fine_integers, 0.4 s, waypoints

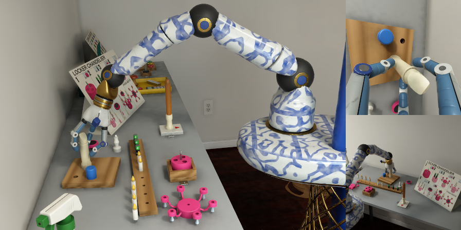R 714 156 92, 37 26 -89, 91 -29 29, 42, tips 0 -27 147, 26 15 147, -26 15 147. Camera 246 1168 623, 16 -92 -37, -99 -16 -3
71395,15571,9206,23999,18615,7283,4185,0,-2727,14672,2554,1450,14661,-2612,1502,14650

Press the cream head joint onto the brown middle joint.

71400,15603,8862,23988,18609,7314,2799,0,-1907,14672,1933,1138,14661,-1984,1178,14652
